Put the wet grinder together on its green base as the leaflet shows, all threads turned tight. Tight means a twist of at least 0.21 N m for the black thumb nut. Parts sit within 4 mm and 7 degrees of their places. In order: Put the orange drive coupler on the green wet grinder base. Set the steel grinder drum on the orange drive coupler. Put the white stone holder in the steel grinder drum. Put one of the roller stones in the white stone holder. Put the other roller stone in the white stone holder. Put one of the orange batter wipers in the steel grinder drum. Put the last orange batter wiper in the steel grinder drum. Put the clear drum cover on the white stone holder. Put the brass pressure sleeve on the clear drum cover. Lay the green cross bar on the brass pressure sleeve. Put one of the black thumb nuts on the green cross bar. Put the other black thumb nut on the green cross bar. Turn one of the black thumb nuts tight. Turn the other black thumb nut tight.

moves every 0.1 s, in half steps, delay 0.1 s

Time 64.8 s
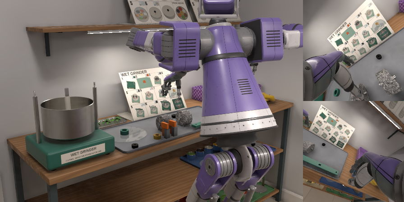C515 R634579703500600500449500586016t515531624i523562626m507562625r490540566e688526620 L534612690491599492565500424095t515509624i524398625m506398626r490460566e491534640

L580554529500504502500e581556523
L561544523500504500500e558560511
L538526516e534550502
L517512508e514528498
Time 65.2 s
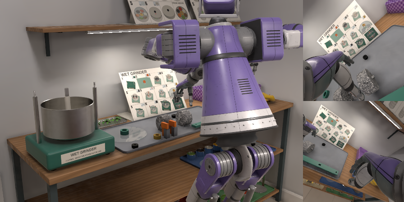C515 R634579703500600500449500586016t515531624i523562626m507562625r490540566e688526620 L545620694491599492563500422095t515509624i524398625m506398626r490460566e503544643

Le504510500
hold
hold
hold
Li500499500m500499500r500501501
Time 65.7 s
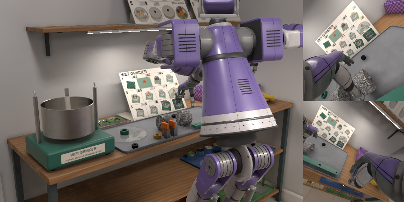C515 R634579703500600500449500586016t515531624i523562626m507562625r490540566e688526620 L546620694491599493563500422095t515509624i524398625m506398626r490460566e504546643

Lt500502500i499498500m500498500r500502513
Lt500503499i498497499m499497499r499493537
Lt500503499i497498499m498497500r497456553
Li498497499m498497500r498438543
Lr499446519
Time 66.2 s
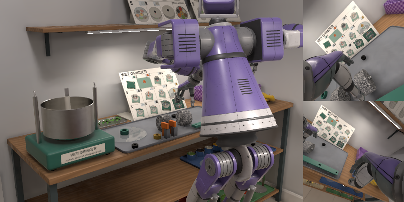C515 R634579703500600500449500586016t515531624i523562626m507562625r490540566e688526620 L546620694491599493563500422096t515512623i521397625m504394625r488426621e504546643

Lr500475502
Lr500487497
hold
hold
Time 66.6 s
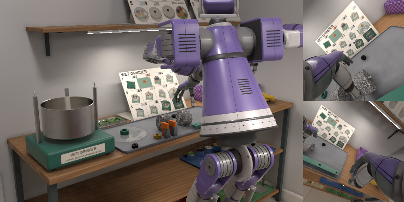C515 R634579703500600500449500586016t515531624i523562626m507562625r490540566e688526620 L545620694491599493563500422096t515512623i521394624m504394626r488397622e504546643

L500512500t500497502i500502501m500502500r500501500
L500528500i500504501m500504500r500503500e503530494
L500552498i500503501e504558485
L498566498e508574479
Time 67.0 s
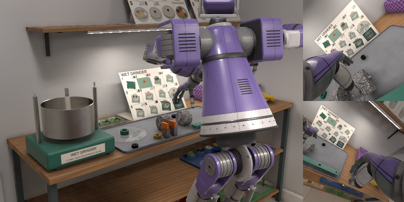C515 R634579703500600500449500586016t515531624i523562626m507562625r490540566e688526620 L545625694491599492563500422096t515509624i521398625m504397625r488397621e504551642

L498566498e510570479
L500558498e512560479
L502542500e510542485
L500528500e509528489
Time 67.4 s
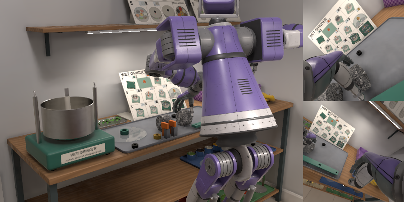C515 R634579703500600500449500586016t515531624i523562626m507562625r490540566e688526620 L545637694491599492563500422096t515509624i521397625m504397625r488397621e507563638

L500516500e503516494
hold
hold
hold
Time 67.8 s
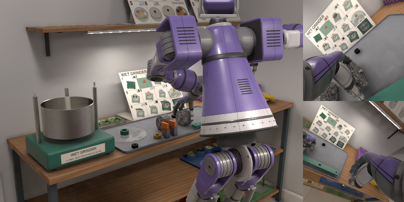C515 R634579703500600500449500586016t515531624i523562626m507562625r490540566e688526620 L545639694491599493563500422096t515509624i521397625m504397625r488397621e507565637

Lt500497500i500503500m500502500r500503500
Lt500494500i500505500m500504500r500506500
Li500505500m500504500
Lt500495500i500504500m500505500r500506500
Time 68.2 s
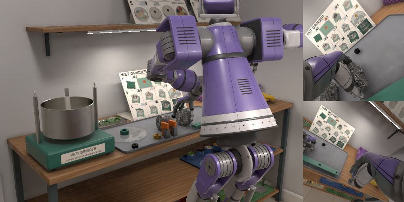C515 R634579703500600500449500586016t515531624i523562626m507562625r490540566e688526620 L545639694491599493563500422086t515503624i521403625m504401625r488403621e507565637

Lt500494500i500505500m500505500r500506500
Lt500494500m500505500r500506500
Lt500499500i500499500m500505500r500501500
Lt500492501i500503501m500501500r500502501
Lt500478501i500511501m500504500r500504501
Lt501465498i500519501m500508500r500505501
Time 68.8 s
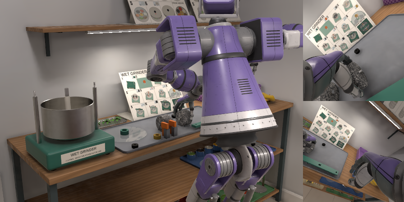C515 R634579703500600500449500586016t515531624i523562626m507562625r490540566e688526620 L545639694491599493563500422080t515500624i521405626m504404625r488405622e507565637

Lt502463497i500520500m500510499
Lm500511500
L500498500
L500486500e496504496
L498468500i499520500e489504495
L492440497500500502500
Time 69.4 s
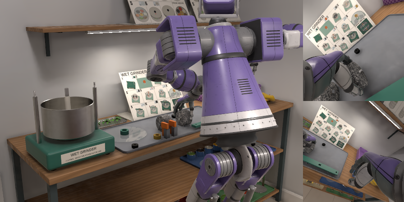C515 R634579703500600500449500586016t515531624i523562626m507562625r490540566e688526620 L545637694491599492563500422078t517499625i521405625m504405626r488406622e506566636

L479418490
L459408479t499465496e436452501
L438408469e417446493
L425416460e409450480
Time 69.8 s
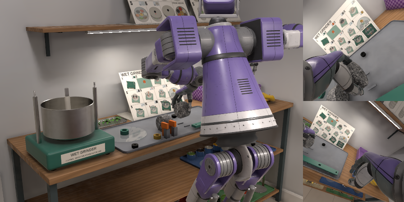C515 R634579703500600500449500586016t515531624i523562626m507562625r490540566e688526620 L538620690490599493563501422078t517499625i520405625m504405626r487406622e494558636

L418420455t498465496e406454471
L416424453e411456462
L414428454e412456454
L414430454e417456447
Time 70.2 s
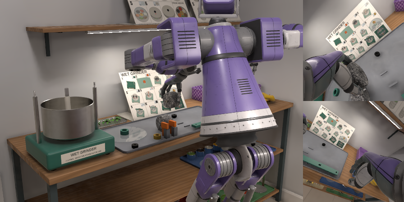C515 R634579703500600500449500586016t515531624i523562626m507562625r490540566e688526620 L521606680491599493563500422078t516499624i520405625m504405626r487406622e475550628

L412430450e418456439
L414432450t498465497i500521501m501511499r501505500e426456432
L414432450498500500500e431456425
L414434450e436456419
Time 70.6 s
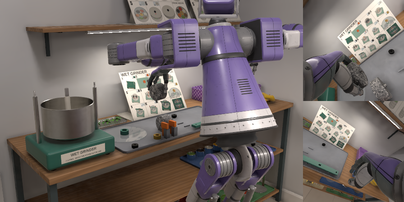C515 R634579703500600500449500586016t515531624i523562626m507562625r490540566e688526620 L505594671490599493563500422078t516499625i521405625m504405626r488406622e459541614

L413436448e441460410
L414436450498500502500e449460405
L413434448e456462400
L415436447e462466394
